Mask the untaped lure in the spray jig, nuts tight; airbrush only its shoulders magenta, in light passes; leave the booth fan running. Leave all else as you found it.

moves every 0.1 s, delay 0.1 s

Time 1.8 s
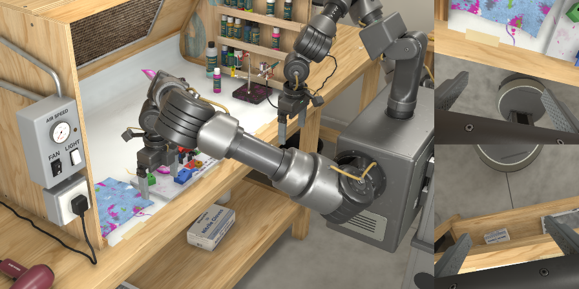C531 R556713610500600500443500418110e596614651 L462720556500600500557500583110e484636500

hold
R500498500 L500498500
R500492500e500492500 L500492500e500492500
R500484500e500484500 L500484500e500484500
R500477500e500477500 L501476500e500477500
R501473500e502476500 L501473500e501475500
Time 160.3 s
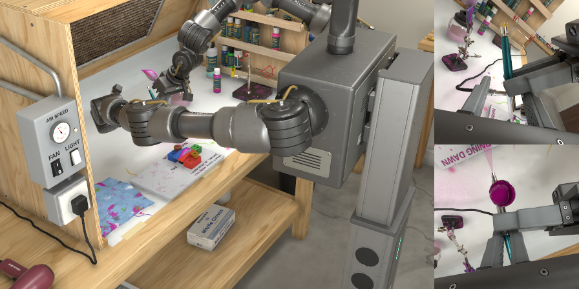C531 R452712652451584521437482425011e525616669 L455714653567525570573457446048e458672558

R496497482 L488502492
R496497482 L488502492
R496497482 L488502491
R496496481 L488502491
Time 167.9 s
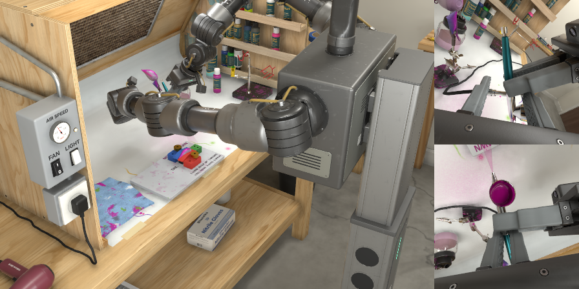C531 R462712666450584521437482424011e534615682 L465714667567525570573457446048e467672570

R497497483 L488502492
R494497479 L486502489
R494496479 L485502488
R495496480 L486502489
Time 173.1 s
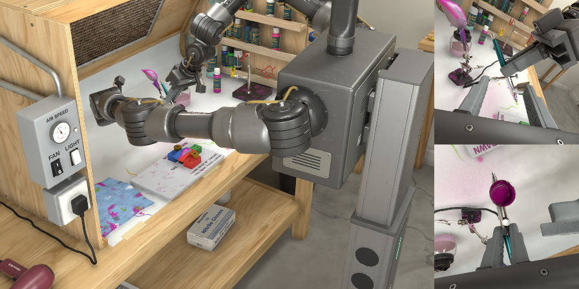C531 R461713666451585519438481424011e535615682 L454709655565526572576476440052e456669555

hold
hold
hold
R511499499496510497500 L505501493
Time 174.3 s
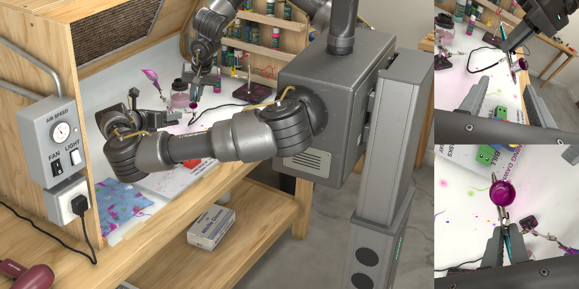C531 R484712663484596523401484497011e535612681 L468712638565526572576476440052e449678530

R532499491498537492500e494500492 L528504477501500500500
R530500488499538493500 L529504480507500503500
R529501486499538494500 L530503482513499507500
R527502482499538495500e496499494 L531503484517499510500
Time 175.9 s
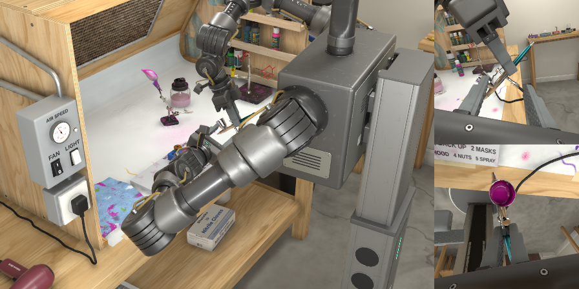C531 R517716631539592494525496597011e527621676 L508716619552501586579538452052e462705497

R501499500
hold
hold
L500500501
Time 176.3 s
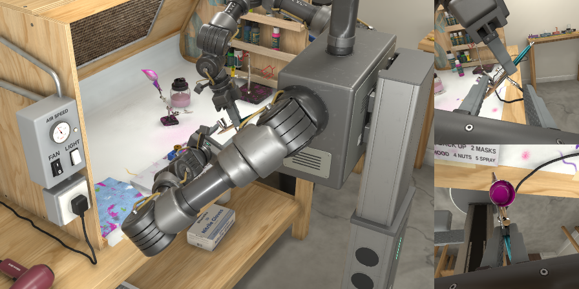C531 R518716631538592494524496597011e528621676 L508716619552501586579537452052e463705497

R500500501 L500500501
L500500501
hold
hold
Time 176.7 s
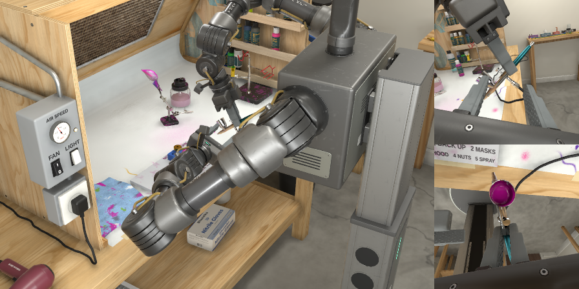C531 R518716632538592494524496597011e528621676 L508716619552501586579537452052e463705497

hold
R500500500501500502500 L506500509
R500499500501500505500 L511500518
R500499500 L514500523
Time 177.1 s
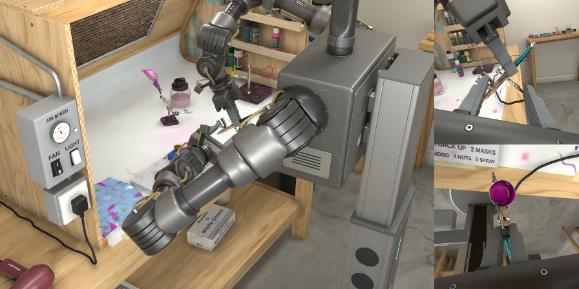C531 R517716631536593495524496597011e528621677 L510716623552501586579537452052e463707501

R500499500500500502500 L514500523
R500500500 L513501521
L510500517500500500493
L507500512
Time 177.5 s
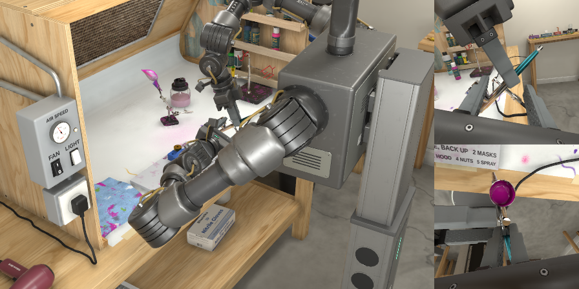C531 R517716632534594495524496597011e529621677 L514716630552501586579537452052e464709508

L504500508
L503501504
L501502502
R500499500 L501502500
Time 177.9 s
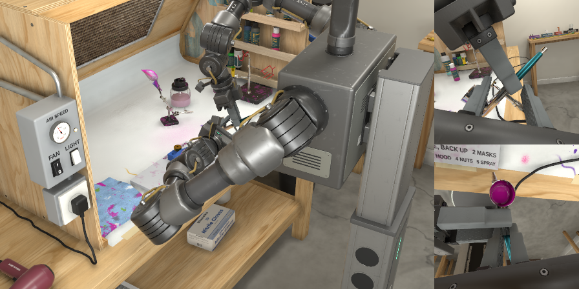C531 R518716632534594495524496597011e529621677 L516716633552501586579538452045e465711512

R499498500 L503502499
hold
hold
L502501499500501500500
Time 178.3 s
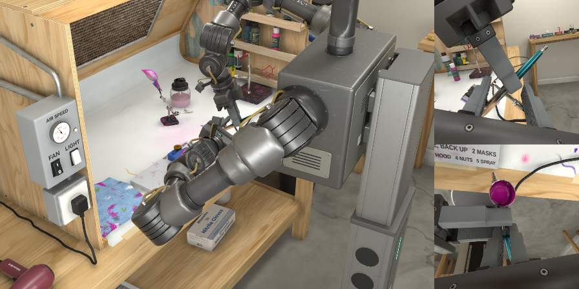C531 R518716632535594495524496597011e529621677 L516717633551501586579538452046e466711512

hold
hold
R497497501 L504503499501501502500e499498501
R496496502 L506504498502501505500e499499501
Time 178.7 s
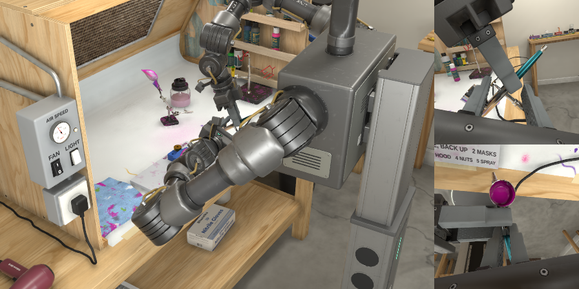C531 R518716632535594495524496597011e529621677 L516717633551501586579538452046e466711512

R495496502 L507505498502501505500e500500501
R495497502 L508505498502501504500
R494496502 L509505498502501504500
L509505497501502504500
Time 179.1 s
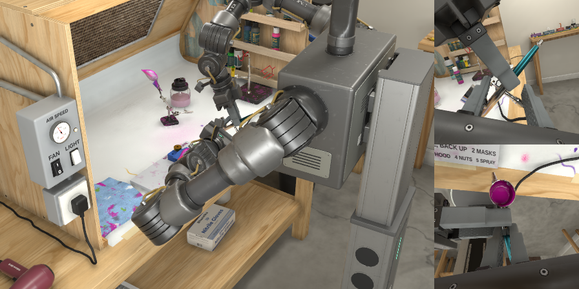C531 R518716632536593495524496597011e528621677 L516717633550500586577545455047e466711512

R493495502
L509504497
R493496503
hold
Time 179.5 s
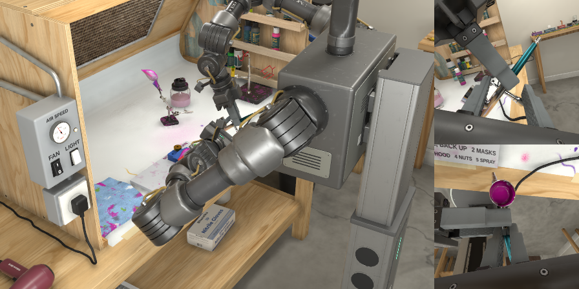C531 R518716632537593495524496597011e528621677 L516718633550500587576548456048e466711512

hold
hold
hold
L510505497500503501500
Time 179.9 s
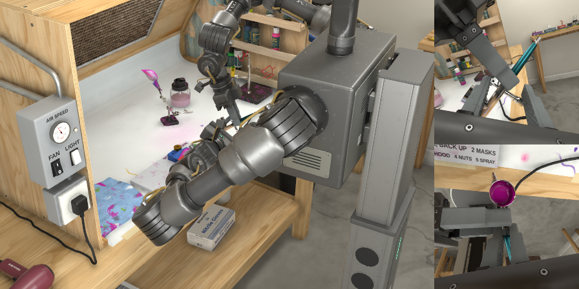C531 R518716632537593494524496597011e528621677 L516718634550500587576548456048e466711512

L510505497500503502500
L510505496500503503500
R493495502 L509505496500503504500
L509506497501503504500
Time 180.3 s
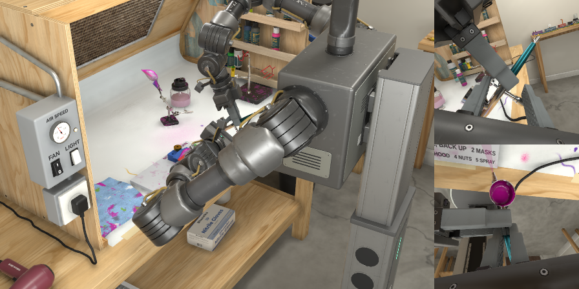C531 R518716632536593495524496597011e528621677 L517718634549500587575550457048e466712512

L509506497501503504500
hold
hold
hold
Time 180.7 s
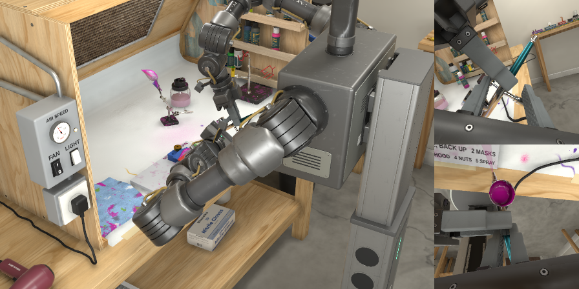C531 R518716632536593495524496597011e528621677 L517718634549499587573554459048e466712512

R493494502
R492493503 L507505497499503502500
R491492503 L506504498500503503500
R492492503 L507504498
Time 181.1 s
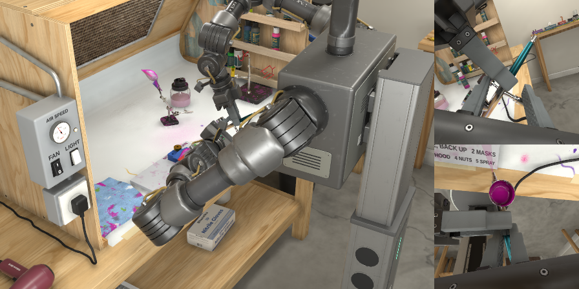C531 R517716632536593495524496597011e528621677 L516717634549499587573555459048e466711512

hold
hold
hold
hold
